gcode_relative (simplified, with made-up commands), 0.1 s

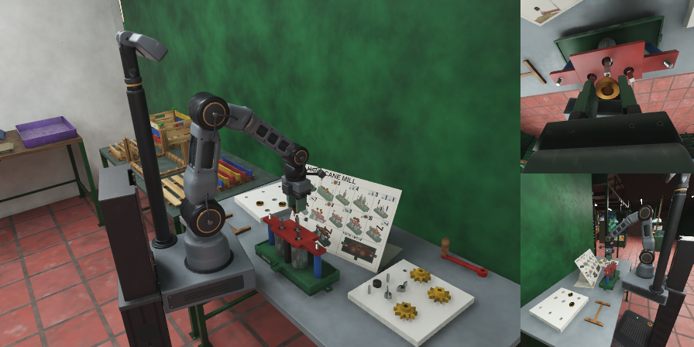R 392 46 246, 0 0 -100, 26 -97 0, 35. Base. Camera -99 -1101 918, 28 87 -40, 94 -33 -7

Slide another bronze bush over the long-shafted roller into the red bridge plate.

G91 G1 X0.0 Y0.0 Z-2.6 A0.0 B0.0 C0.0 S25.1
